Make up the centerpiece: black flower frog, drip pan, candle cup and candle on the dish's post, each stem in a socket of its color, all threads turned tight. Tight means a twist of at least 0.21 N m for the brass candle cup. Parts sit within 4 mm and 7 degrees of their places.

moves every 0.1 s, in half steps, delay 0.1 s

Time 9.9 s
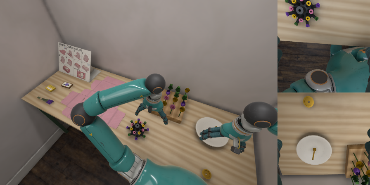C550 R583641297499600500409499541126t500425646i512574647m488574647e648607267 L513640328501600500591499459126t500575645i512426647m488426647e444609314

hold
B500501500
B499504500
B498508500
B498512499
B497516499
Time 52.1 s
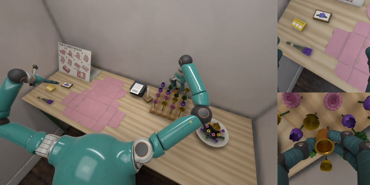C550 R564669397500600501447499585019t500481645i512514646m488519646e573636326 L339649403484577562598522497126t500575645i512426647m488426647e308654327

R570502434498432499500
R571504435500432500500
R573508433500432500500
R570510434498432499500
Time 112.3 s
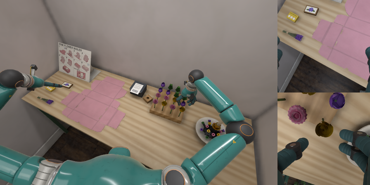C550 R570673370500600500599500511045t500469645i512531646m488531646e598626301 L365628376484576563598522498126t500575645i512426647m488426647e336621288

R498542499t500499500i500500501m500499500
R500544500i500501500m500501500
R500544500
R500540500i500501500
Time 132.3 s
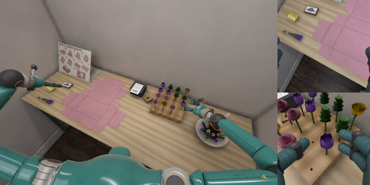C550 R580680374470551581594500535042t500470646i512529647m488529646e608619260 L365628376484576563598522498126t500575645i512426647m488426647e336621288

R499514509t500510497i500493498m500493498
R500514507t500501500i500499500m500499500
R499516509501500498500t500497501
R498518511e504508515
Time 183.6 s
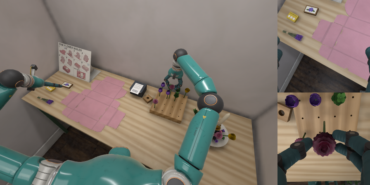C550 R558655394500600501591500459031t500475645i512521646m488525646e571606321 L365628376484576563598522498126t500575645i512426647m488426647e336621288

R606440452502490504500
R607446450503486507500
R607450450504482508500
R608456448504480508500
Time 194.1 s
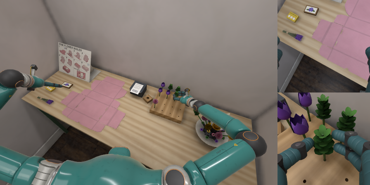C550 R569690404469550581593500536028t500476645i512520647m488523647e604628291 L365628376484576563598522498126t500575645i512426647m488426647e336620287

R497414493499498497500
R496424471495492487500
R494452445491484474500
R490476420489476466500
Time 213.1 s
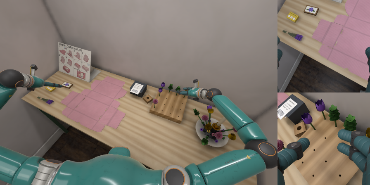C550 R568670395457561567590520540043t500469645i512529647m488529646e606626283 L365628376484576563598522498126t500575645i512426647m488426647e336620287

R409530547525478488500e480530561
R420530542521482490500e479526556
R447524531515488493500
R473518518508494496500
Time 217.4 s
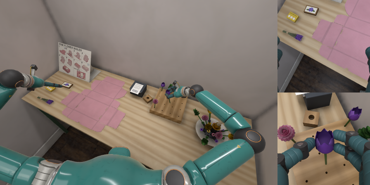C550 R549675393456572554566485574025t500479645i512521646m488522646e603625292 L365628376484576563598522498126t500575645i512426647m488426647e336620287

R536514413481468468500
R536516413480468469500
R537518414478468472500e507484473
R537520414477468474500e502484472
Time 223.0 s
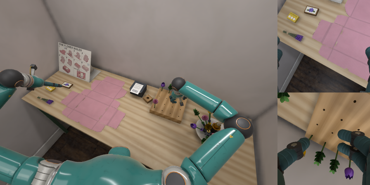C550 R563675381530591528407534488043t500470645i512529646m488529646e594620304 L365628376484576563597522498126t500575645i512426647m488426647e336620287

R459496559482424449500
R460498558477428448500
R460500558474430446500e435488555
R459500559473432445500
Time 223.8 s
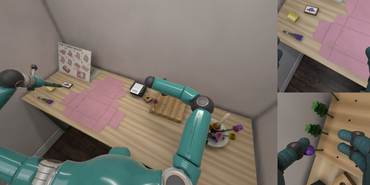C550 R546674407559568544507550413043t500470645i512529646m488529646e567619329 L365628376484576563597522498126t500575645i512426647m488426647e336620287

R459508566462450442500
R465512565463458448500
R471514560467464453500
R483514539477476467500
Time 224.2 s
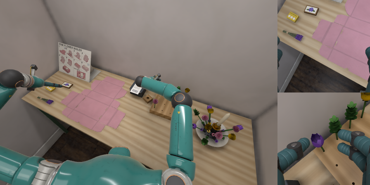C550 R538676421568555549550514415043t500470645i512529646m488529646e547622337 L365628376484576563597522498126t500575645i512426647m488426647e336620287

R495512518490488483500
R501508506496496495500
R502504501498498499500
hold
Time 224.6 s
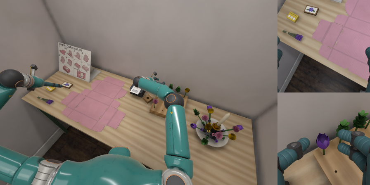C550 R537677425570550550558500419043t500470645i512529646m488529646e539626339 L365628376484576563597522498126t500575645i512426647m488426647e336620287

hold
R502508504t500503500i500497500m500497500
R506518509t500507498i500495499m500495499
R510528514t500503500i500498500m500497500
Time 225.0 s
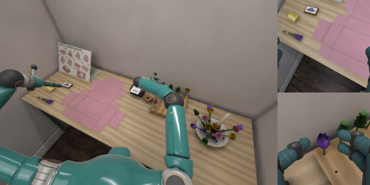C550 R537679426570550551558500419038t500472645i512527646m488527646e539628339 L365628376484576563598522498126t500575645i512426647m488426647e336620287

R513530516t500508498i500494499m500494499
R516534516t500499501i500500501m500500501
R517536514
R515536513t500496501
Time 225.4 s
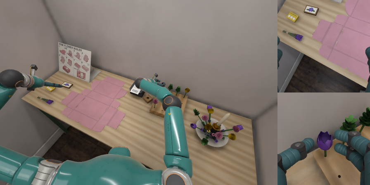C550 R540686429570550550558500419032t500476645i512524646m488524646e538632340 L365628376484576563598522498126t500575645i512426647m488426647e336620287

R516534511
R515528510i500501500m500501500
R510520507
R504510505
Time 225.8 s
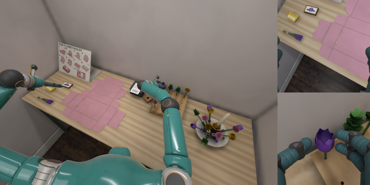C550 R543692432570550551558500419036t500473645i512526647m488526647e537638340 L365628376484576563598522498126t500575645i512426647m488426647e336620287

R502504501
hold
hold
Rt500504500i500495500m500495500
R500500500t500505500m500494500
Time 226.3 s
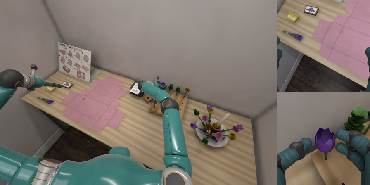C550 R543693432570550551558500419036t500473645i512526647m488526647e536639340 L365628376484576563598522498126t500575645i512426647m488426647e336620287

Ri500495500
Rt500505500i500494500m500494500
Rt500499500i500494500m500499500
Rt500501499i500499499m500498499
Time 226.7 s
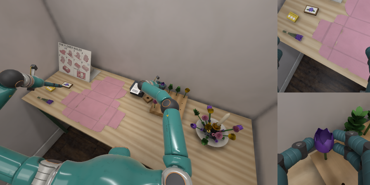C550 R543693432570550551558500419026t500477646i512520647m488521647e536639340 L365628376484576563598522498126t500575645i512426647m488426647e336620287

Rt500504499i500498499m500497499
Rt500505499i500499499
R500498500
R500486500
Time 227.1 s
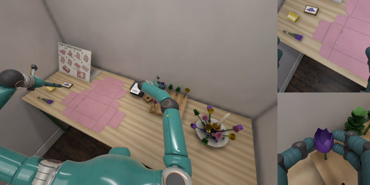C550 R543693432570550551558500419026t500477645i512520647m488520647e536639340 L365628376484576563598522498126t500575645i512426647m488426647e336620287

R500466500
R500434500m500497499e504454498
R499412494e512438494
R503414471e538428487
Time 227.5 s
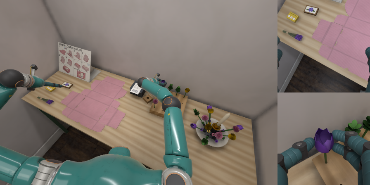C550 R543683432570550551558500419025t500478645i512520647m488520647e537634340 L365628376484576563598522498126t500575645i512426647m488426647e336620287

R511434442
R520444414
R524446395
R526456384500502500500
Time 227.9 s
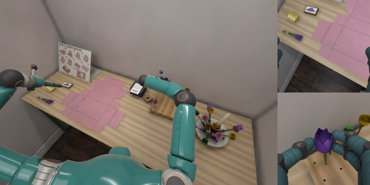C550 R546669418570550551559500419025t500478645i512520647m488520647e550618335 L365628376484576563598522498126t500575645i512426647m488426647e336620287

R530466382502504501500
R536474384504508508500
R539478386506512516500e575464437
R540482392509518523500
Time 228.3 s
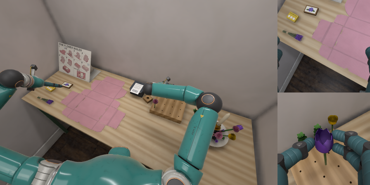C550 R554661390569553550555506417025t500478645i512520647m488520647e572605320 L365629376484576563598522498126t500575645i512426647m488426647e336621287

R541488395511524527500
R543490396513528531500
R545496400513532533500
R547500404513534533500
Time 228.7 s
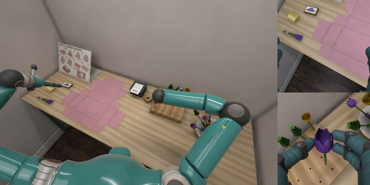C550 R562659370566562544539522411025t500478645i512520647m488520647e584604309 L365628376484576563598522498126t500575645i512426647m488426647e336621288

R547504406512538535500
R548506409512540535500
R548510409512542532500
R550512413510544531500
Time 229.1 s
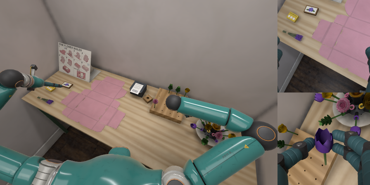C550 R572660350559574533506537407025t500478645i512520647m488520647e597606291 L365628376484576563598522498126t500575645i512426647m488426647e336621288

R552514414510546531500
R552518417508548530500
R553520420508550527500
R556522422505550525500
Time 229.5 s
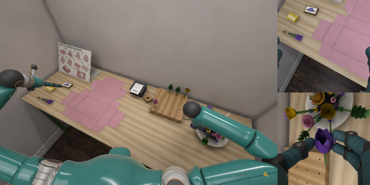C550 R583664332550585520466540415025t500478645i512520647m488520647e605612269 L365628376484576563598522498126t500575645i512426647m488426647e336621288

R556526422504550522500
R558530423502552521500
R558532426501552520500e496536415
R562536428500552517500e491536421
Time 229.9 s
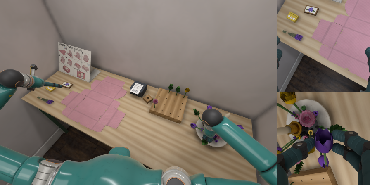C550 R595670315539592505430533437025t500478645i512520647m488520647e607618247 L365628376484576563598522498126t500575645i512426647m488426647e336621288

R562538431500550514500e487530428
R565542431496550512500
R566546436496546509500e480500448
R565550445497542508500e483490464
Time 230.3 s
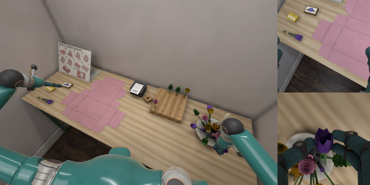C550 R609678300528596492409524467024t500478645i512520647m488520647e604625232 L365628376484576563598522498126t500575645i512426647m488426647e336620287

R556548458497536505500e491494482
R538534477498524503500
R516520494497512501500
hold
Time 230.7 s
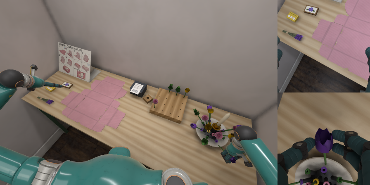C550 R619687292522596484403520488024t500478645i512520647m488520647e602624227 L365629376484576563598522498126t500575645i512426647m488426647e336620287

R501500503500502500500
hold
R500500500
R499500502
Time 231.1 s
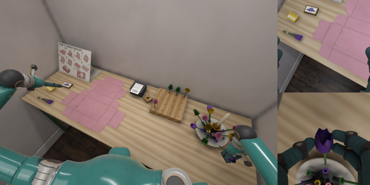C550 R619687292521596483403520490024t500478645i512520647m488520647e602623227 L365628376484576563598522498126t500575645i512426647m488426647e336620287

R500502507
R503504514500498500500
R502504521499498502500
R503504527499498502500
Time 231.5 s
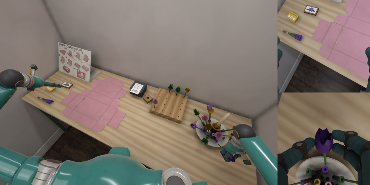C550 R619688294521596483403520489024t500478645i512520647m488520647e603623229 L365628376484576563598522498126t500575645i512426647m488426647e336620287

R503508527
R503510524
R502510518
R502510511
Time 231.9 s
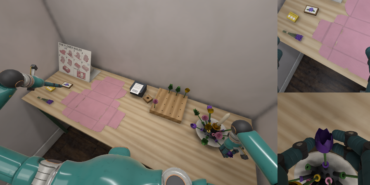C550 R620690300521596483403519488024t500478645i512520647m488520647e605621235 L365628376484576563598522498126t500575645i512426647m488426647e336620287

R501506506
hold
hold
R500508510
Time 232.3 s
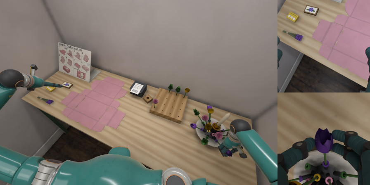C550 R620691301521596483403519488024t500478645i512520647m488520647e605621237 L365628376484576563598522498126t500575645i512426647m488426647e336620287

R500514517
R500518522
R501516520
R501510513
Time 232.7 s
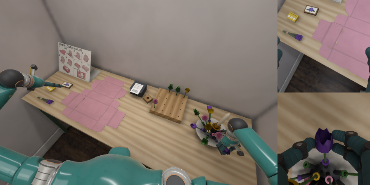C550 R620694304521596483403519488024t500478645i512520647m488520647e606620240 L365628376484576563598522498126t500575645i512426647m488426647e336620287

hold
hold
hold
Rt500502500m500499500
R500498500t500501500i500499500m500499500
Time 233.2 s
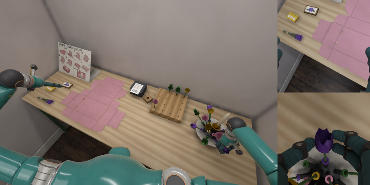C550 R620695305521596483403519488024t500478645i512520647m488520647e606620242 L365628376484576563598522498126t500575645i512426647m488426647e336620287

Rt500498500i500502500m500502500
R499496502t500497500i500503500m500503500
R498486503t500496500i500505500m500504500
R493468507500498500500t500491500i500509500m500509500
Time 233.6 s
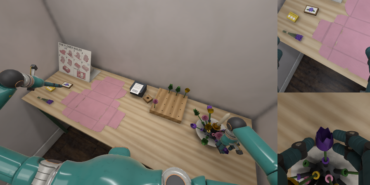C550 R620694305521596483403519488029t500476646i512522647m488522647e606620242 L365628376484576563598522498126t500575645i512426647m488426647e336620287

R485442511500494500500i500509500m500509500e501508498
R477420523500490500500
R464418541502480497500
R454430560503468495500
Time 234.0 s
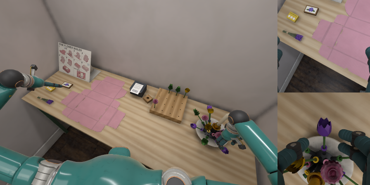C550 R616680309522596485403520483046t500468646i512531647m488531647e607621243 L365628376484576563598522498126t500575645i512426647m488426647e336620287

R446450575505460493500
R445464583504458491500
R444478585502456489500
R444484585502454487500
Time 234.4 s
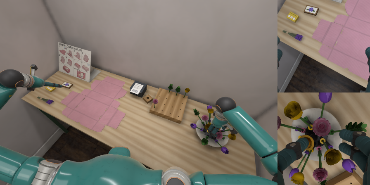C550 R605670326531595496414526456047t500468646i512531647m488531647e607617254 L365628376484576563597522498126t500575645i512426647m488426647e336620287

R444490585500452486500
R444494585500450483500
R447498585500452483500
R447500585498452482500e473478581
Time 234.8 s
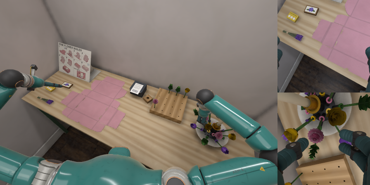C550 R593668344541591509439535429047t500468646i512531647m488531647e605612271 L365628376484576563597522498126t500575645i512426647m488426647e336620287

R447502585496452478500
R448502583495452475500
R446506582494454474500
R448504583494456474500
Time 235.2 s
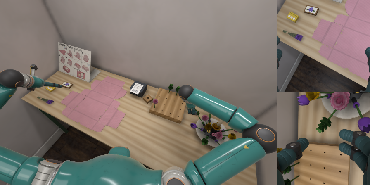C550 R581669363551584522474539412047t500468646i512531647m488531647e599609289 L365629376484576563597522498126t500575645i512426647m488426647e336620287

R447506585492456473500
R448508583492458470500
R448510586490460469500e436502579
R448510586488462468500e433502573
